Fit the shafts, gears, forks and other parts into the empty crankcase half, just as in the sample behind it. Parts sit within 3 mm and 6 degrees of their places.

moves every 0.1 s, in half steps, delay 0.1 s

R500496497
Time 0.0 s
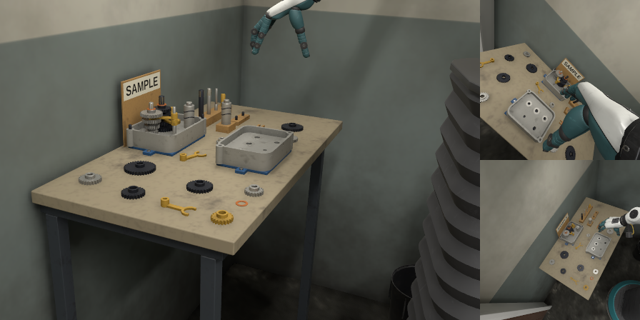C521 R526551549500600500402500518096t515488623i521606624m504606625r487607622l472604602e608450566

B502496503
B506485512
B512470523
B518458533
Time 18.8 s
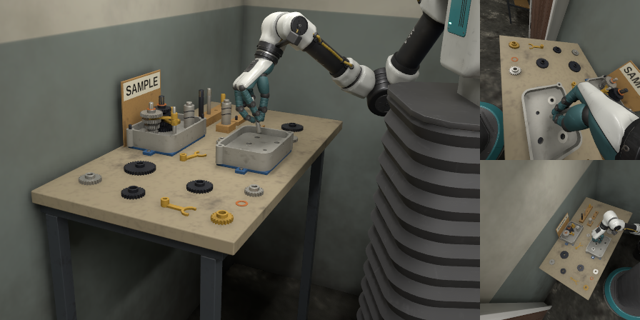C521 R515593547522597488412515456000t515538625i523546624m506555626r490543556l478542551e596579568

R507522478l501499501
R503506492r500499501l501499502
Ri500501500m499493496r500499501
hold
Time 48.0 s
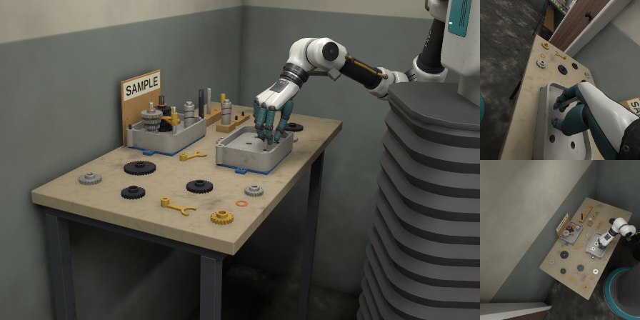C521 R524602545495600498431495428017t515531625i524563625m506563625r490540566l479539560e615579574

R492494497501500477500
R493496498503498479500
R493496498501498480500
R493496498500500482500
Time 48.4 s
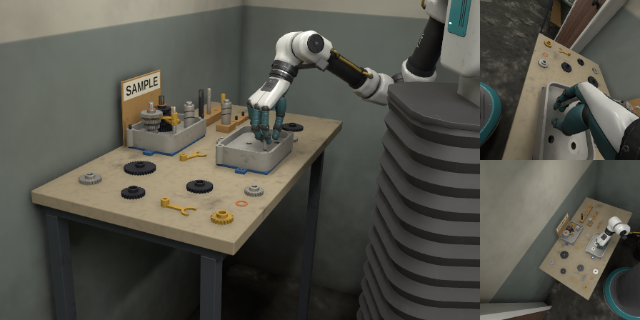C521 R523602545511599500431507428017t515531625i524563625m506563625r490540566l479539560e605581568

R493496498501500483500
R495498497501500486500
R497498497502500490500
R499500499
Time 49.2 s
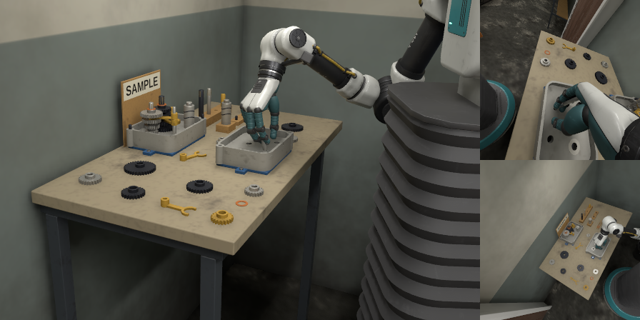C521 R522602545523597500433516428017t515531625i524562625m506563625r490540566l479539560e599581564

R499502499
R499500496500500503500
R499498496500500506500m502498500
R503498497499500514500
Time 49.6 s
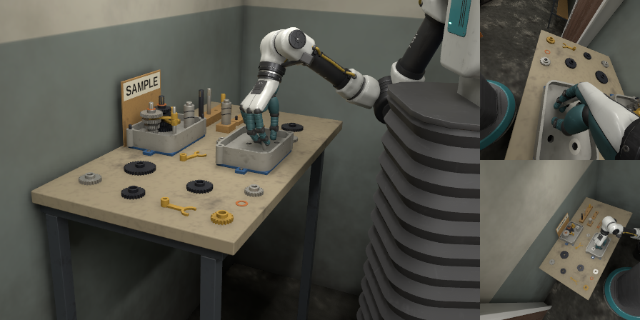C521 R522603545522598500433515428016t515531625i524561625m506562625r490540566l479539560e599581564

R506500498500500521500i496501500m503500500
R509502498501500526500i497502500
R509502498500500527500
R509502498498500525500i497502500
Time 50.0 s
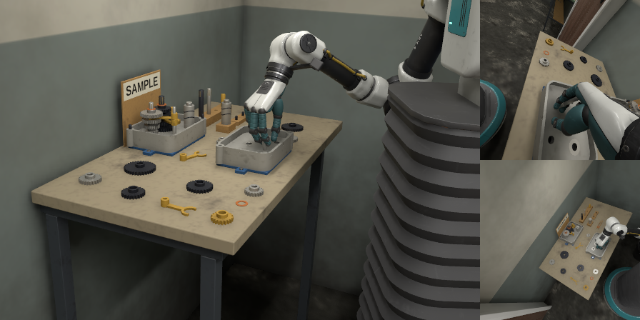C521 R523604545508600500431505428016t515531625i524561625m506562625r490540566l479539560e610581569

R509502498499500523500i496502500m503501500
Ri496502500
Ri496502500m503500501
hold
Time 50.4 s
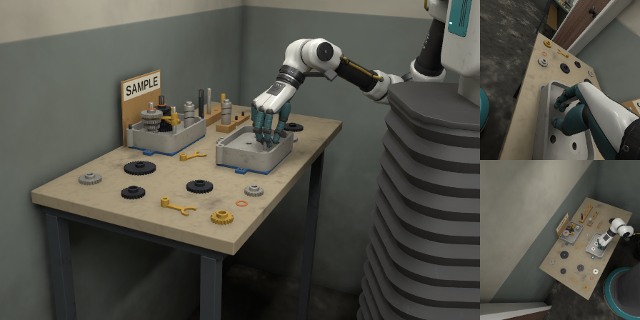C521 R524604545495600499431496428017t515531625i524563625m506563625r490540566l479539560e616580572

hold
hold
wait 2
Rm503499499
Ri496500500
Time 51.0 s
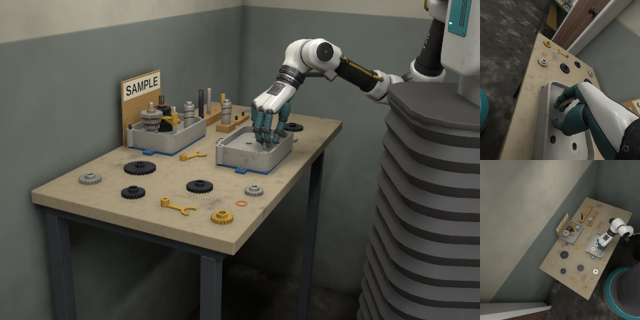C521 R524604545495600499431496428018t515531625i524564625m506563626r490540566l479539560e616580572

hold
Ri496499500
hold
Rm503498499
hold
Ri496499500
hold
Ri496498500m503498499
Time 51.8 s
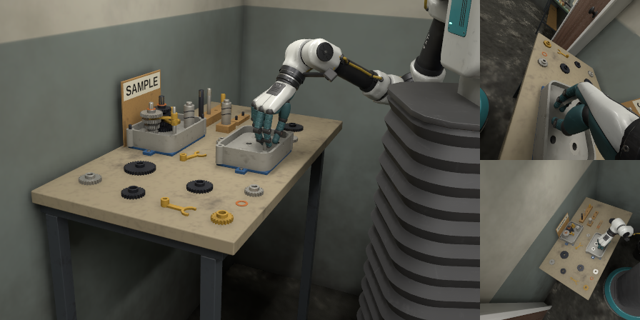C521 R524604545495600499431496428018t515531625i524564626m506563625r490540566l479539560e616580572

hold
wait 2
Rm503498499
Ri496498499
Rm503497499
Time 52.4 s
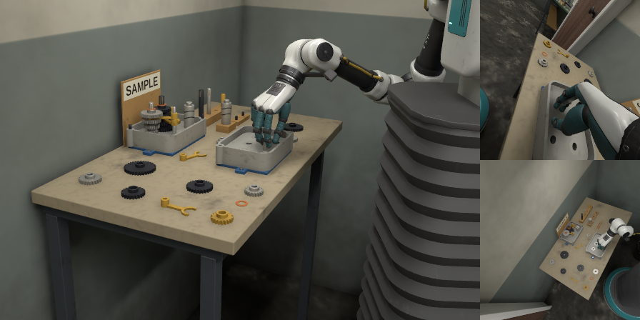C521 R524604545495600499431496428017t515531625i524563626m506563625r490540566l479539560e616580572

hold
hold
R501502499497502505500
R501506499495502510500i496497499
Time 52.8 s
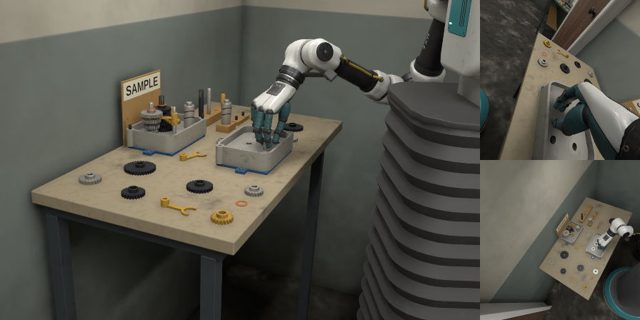C521 R524605545494600498431495428017t515531625i524563626m506563625r490540566l479539560e617579573

R501506499
R500504497
R500502497
Rm503498499
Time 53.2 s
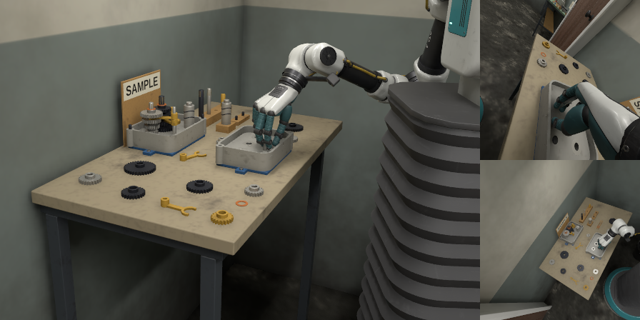C521 R524606545491600497431492428017t515531625i524563626m506563625r490540566l479539560e619579574

hold
hold
Rt501500500
hold
Ri496498498
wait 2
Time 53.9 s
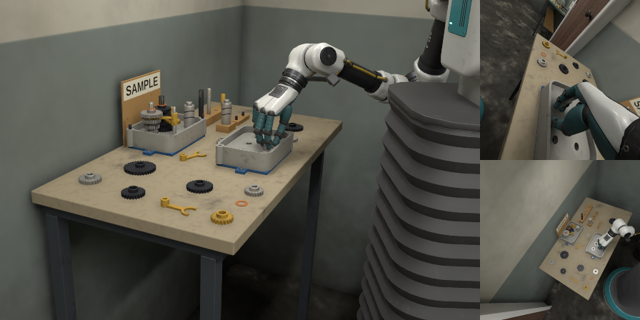C521 R524606545491600497431492428017t515531624i524563625m506563625r490540566l479539560e620579574

Ri496497499m503498500
hold
Rt501485499i495510499m505511500
Rt501483499i494513499m505514499
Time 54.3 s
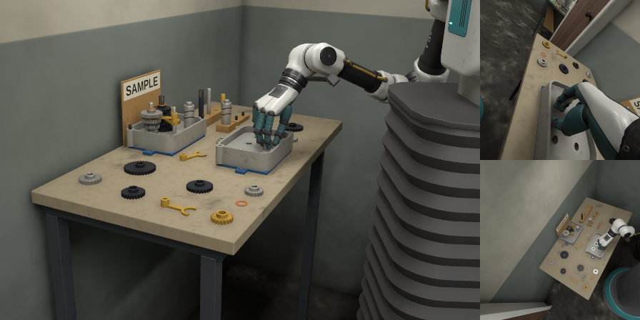C521 R524606545491600497431492428019t515530624i524564625m506564625r490540566l479539560e620579574

R499502496t501481499i494514499m505515499
Rt501484500i493514500m505514500
Rt501487501i493514501m506513502
Ri493514501m506512502
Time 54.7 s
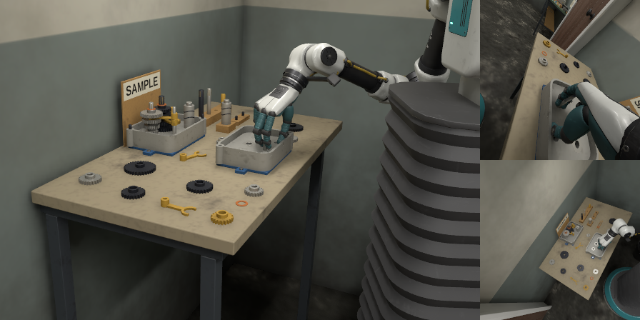C521 R525606546492600498431493428038t515518623i523570623m506572623r490540566l479539560e620579573

Rt501490502i493515502m506512503
R492500491t501491502i493516502m507513503
Ri493517502m507513503
Ri492517501m507512502
Rt501496501i498503500m501500500
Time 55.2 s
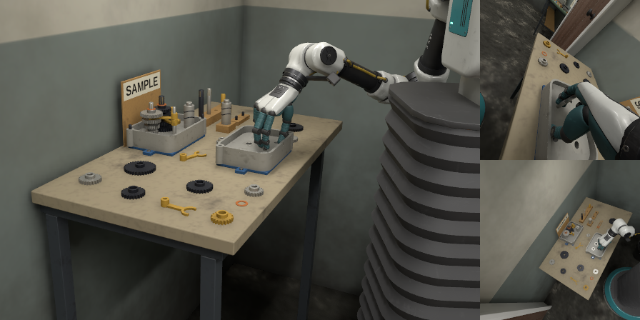C521 R524606545491600498431492428057t515511624i520583626m510585626r490540566l479539560e619579573

R499504499t501500501i502493500m498491500
Rt501503500i503491499m497489499
R500504497t500505500
Rt500506500i502497500
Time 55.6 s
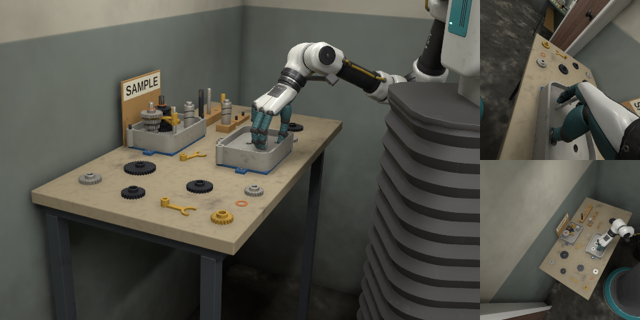C521 R523605545491600498431492428052t516510625i522577625m507577626r490540566l479539560e619579572

Rt500507500
Rt500509500
Rt500509499
Rt500509499
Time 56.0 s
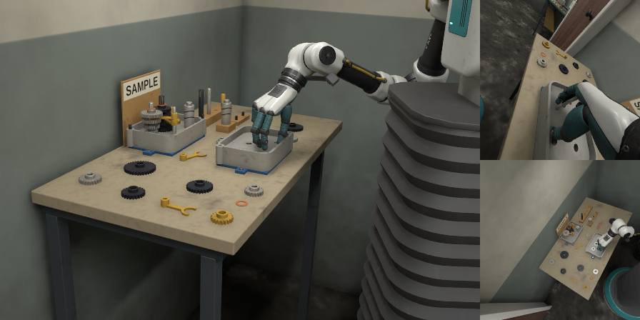C521 R523605545491600498431492428046t515514625i524575626m507576625r490540566l479539560e619579572

hold
Rt501505500
hold
hold
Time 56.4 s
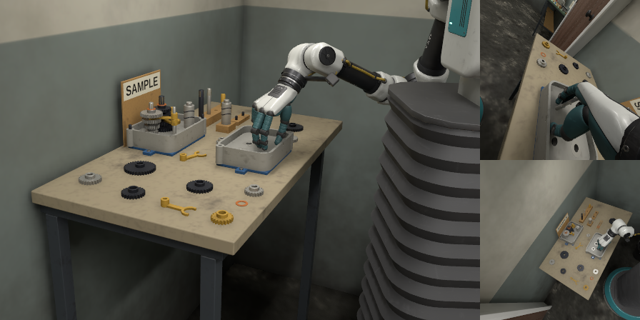C521 R523606544491600497431492428041t515520624i524575626m507576625r490540566l479539560e619579572

hold
Rt501501500
hold
hold
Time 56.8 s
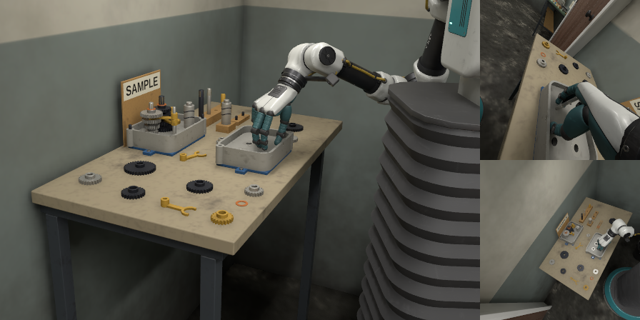C521 R523606544491600497431492428040t515521624i524575626m507576625r490540566l479539560e619579572

R496494496t501500500
R493480493
R492460488t500498500
R495442491
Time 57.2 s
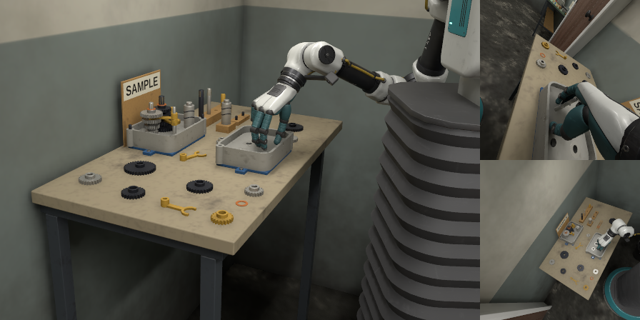C521 R523603544491600497431492428040t516521624i524575626m507576625r490540566l479539560e617579572

R498422494
R499410501500502500500
R493410519500510500500
R488426540500520497500
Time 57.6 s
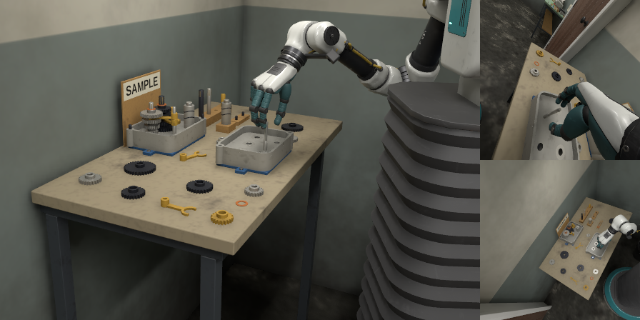C521 R522587544491600497430492429041t515519624i524575626m507576625r490540566l479539560e611571584

R481462557499530496500
R475494568497536497500
R472510571499538496500
R469512570500538497500
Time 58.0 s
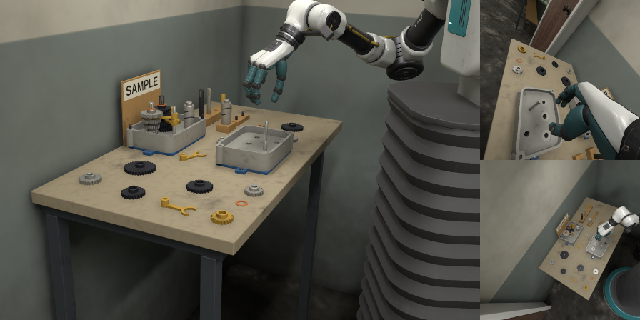C521 R518581557493600498416493447041t515519624i524575626m507576625r490540566l479539560e612556600

R466512573500538497500
R465512579500538497500
R462512587500538497500
R462514593500536497500
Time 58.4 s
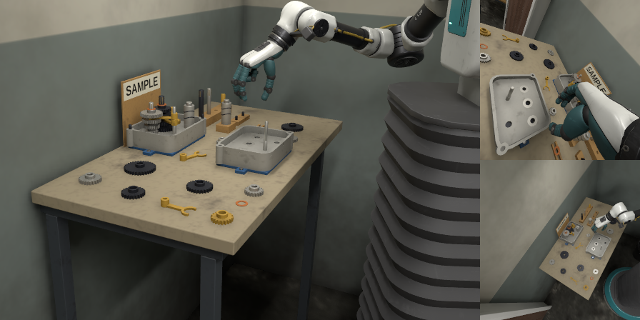C521 R512584571495600499405495469041t515519624i524575626m507576625r490540566l479539560e612553602

R463514600500534497500
R465514603501532499500
R467512604501528499500
R468512603501524499500
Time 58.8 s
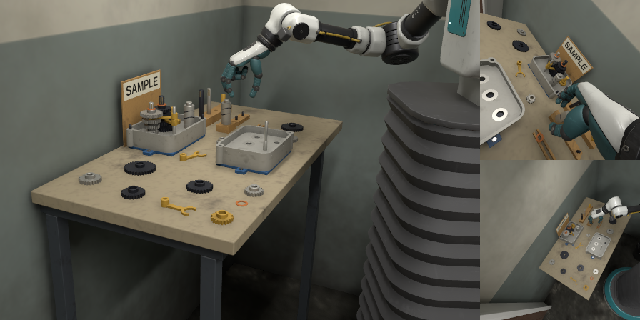C521 R503588595497600499400497496041t515519624i524575626m507576625r490540566l479539560e607552602

R471512606501520499500
R472512607501516499500
R474510606501514499500
R472510607501514499500
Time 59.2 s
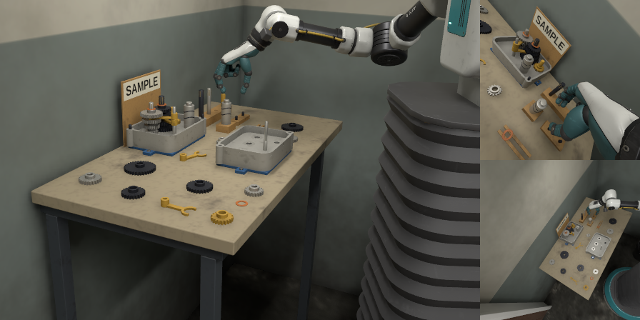C521 R497591618499600499400499510041t515519624i524575626m507576625r490540566l479539560e598552600

R472510605501512499500
R474512600501512499500
R481518581503510500500
R487524554503506500500
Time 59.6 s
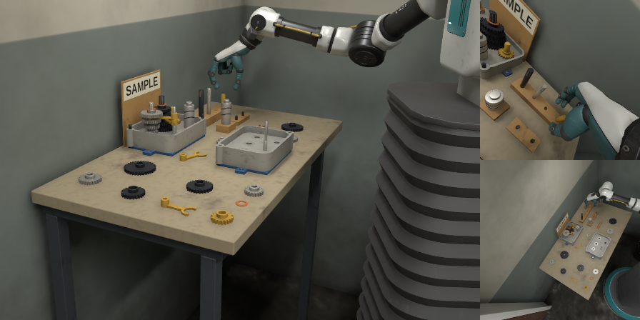C521 R491594640500600499402500519041t515519624i524575626m507576625r490540566l479539560e582550595

R494516527
hold
hold
hold
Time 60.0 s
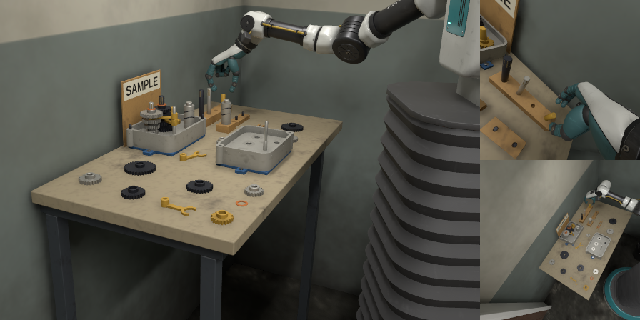C521 R489597646500600500402500521041t515519624i524575626m507576625r490540566l479539560e578549594

hold
R502496496500502500500
hold
R503496497
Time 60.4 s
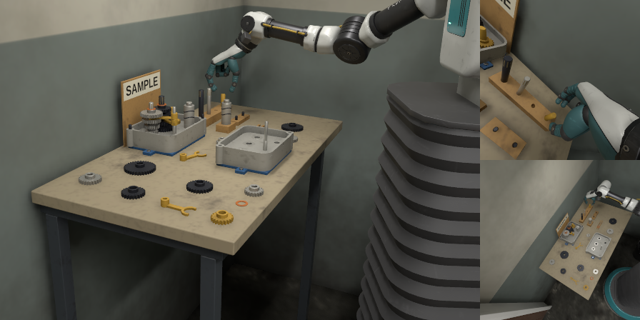C521 R489597645500600500402500521041t515519624i524575626m507576625r490540566l479539560e578549593

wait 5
R504494496
hold
R504494496
hold
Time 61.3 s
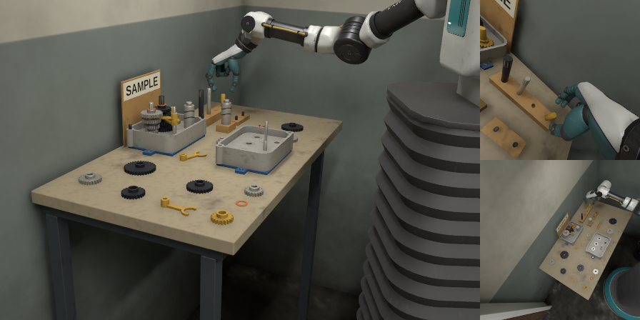C521 R490597645500600500402500521041t515519624i524575626m507576625r490540566l479539560e578550594

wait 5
R503514497t500505500i500494500m500495500
R504534496501498501500
R503542495m500495500
R502536496t500503499m500498499
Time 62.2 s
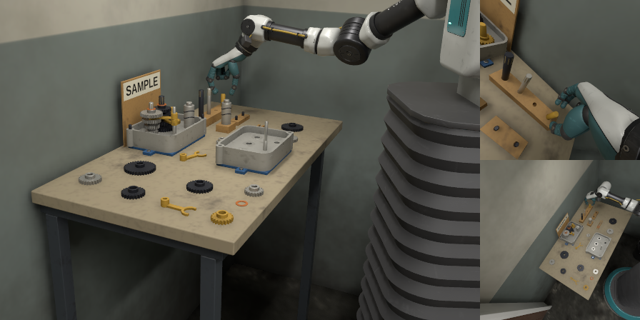C521 R490602645500600500402500521033t516523624i524570626m507571625r490540566l479539560e577551592

R502518496500500500500t500507499i500496499m499497499r500500498l500500498
Rt500501500i500499500m500499500r499500500l500499500
Rt500504500i500497500m500497500r500500499l500500499
Rt499497501i500502501m500501501r500500502l500500501
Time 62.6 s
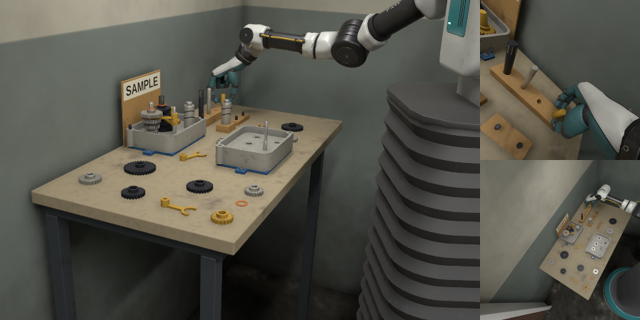C521 R490606645500600500402500520025t516528624i524567625m506568625r490540565l479539559e576551591

Ri500502500r500500501
Rt499503501i500494500m500496501
Rt500505500i500494500m500495500
Rt500506500i500494500m500494500
Rt500506500i500494500m500494500
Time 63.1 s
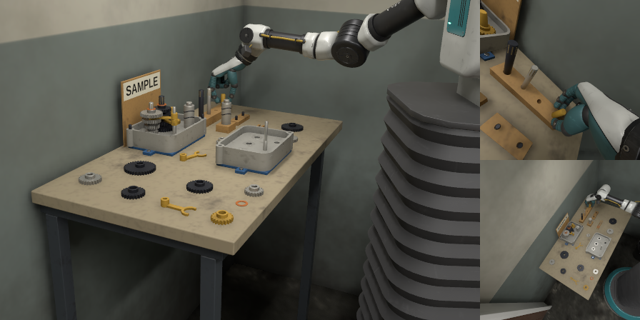C521 R490606645500600500402500520018t515530625i524563626m506564626r490540566l478539559e576551591

Rt500505500i500494500m500495500
Rt500505500i500494500m500494500
Rt500506499i500493499m500494499
Rt500501499i500493499m500499499
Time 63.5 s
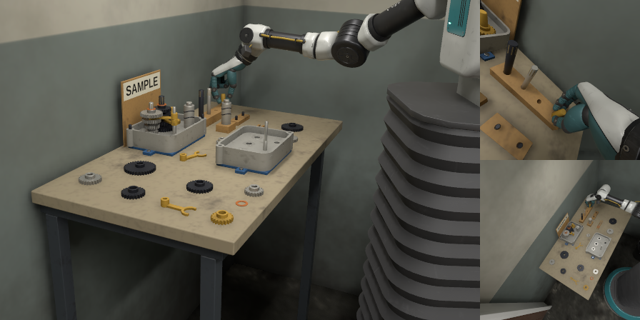C521 R490606645500600500402500520007t515535625i524556626m506559626r490540566l478539559e576551591

Rt500505498i500498499m500498498
Rt500509497i499499499m500496498r500500498l501500498
Rt501508498i499501500r500500497
Ri499499499l501500497
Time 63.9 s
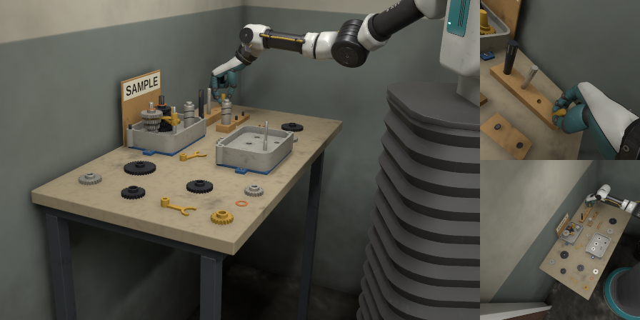C521 R490606645500600500402500520006t515536624i524554625m507559626r490540564l479539558e576551591

Rr500500497
Rt500505499r500500497l500500498
hold
Rr500501498l500501498
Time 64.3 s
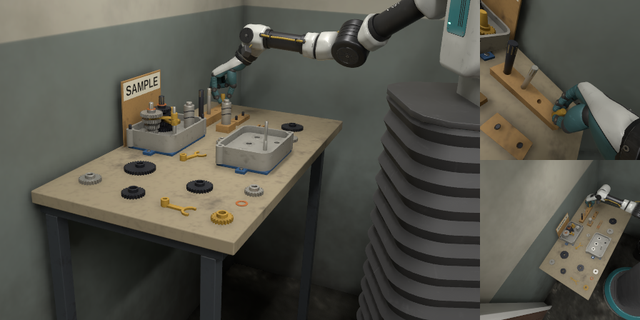C521 R490606645500600500402500520006t516536624i524555625m507559626r490540561l479539556e576551591

hold
hold
Rt499506498r500501498l500501499
hold
hold
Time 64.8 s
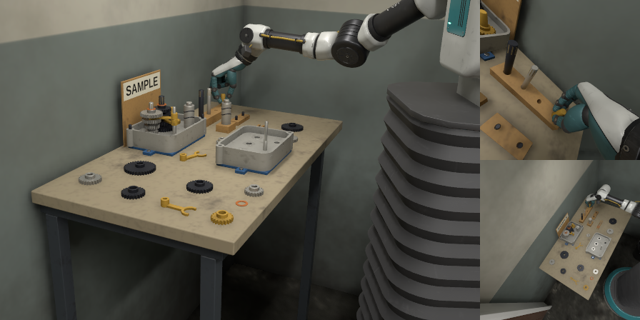C521 R490606645500600500402500520006t515536624i523555625m507559626r490541559l478541554e576551591

R503490497
R503482497
R503468497
R503458497
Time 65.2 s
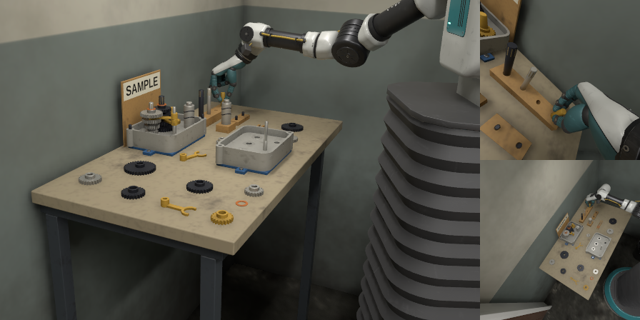C521 R490604645500600500402500521006t515536624i523555625m507559626r490541558l478541553e577551592

R503464497
Rt500507498m499494498l500500499
R503494497t500508497m499494497r500501499
Rr500501498l500500498
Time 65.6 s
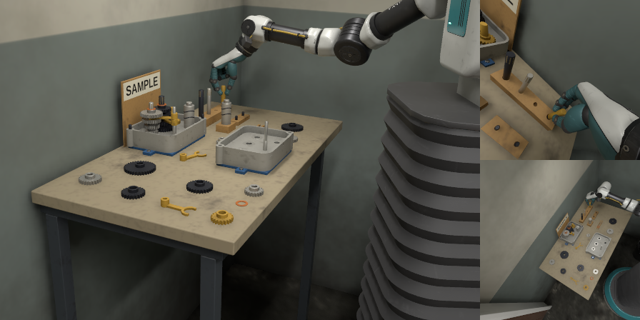C521 R490600645500600500402500521005t515536624i523555625m506559626r490542558l478541553e578550593

Ri500497499
R507484486l500501499
R513464467497500500500r499501499
R522454440495500497500
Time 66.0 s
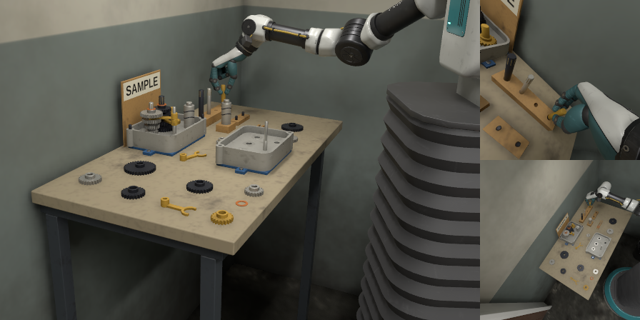C521 R491597642500600499402500521005t515537624i524554625m506559625r490543556l478542551e582551595

R529460415492500494500
R533474396491500492500
R535482386489500494500
R535486386489500494500
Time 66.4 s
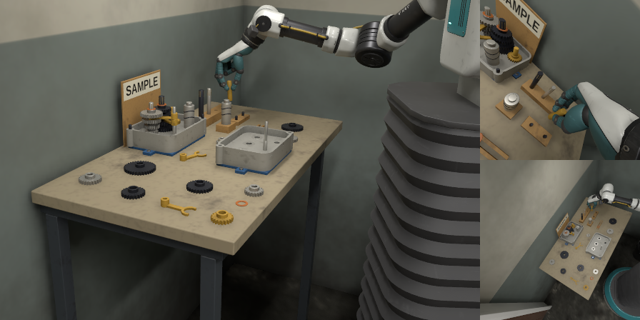C521 R497591623504600494402505520005t516537624i524554625m506559625r489543556l478542551e596553599

R537486388488500492500
R535486389488500492500
R535488389489500494500
R534488387489500494500
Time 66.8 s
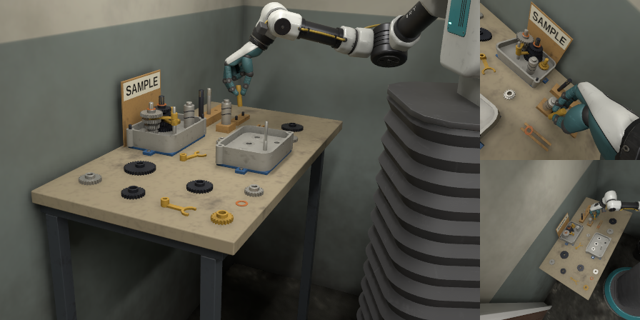C521 R504589599509599487403511520005t516537624i524554625m506559625r489543556l478542551e604553601

R534490387489500491500
R534496387489500491500
R532510391489500494500
R527526410490500495500t498507498i499499500
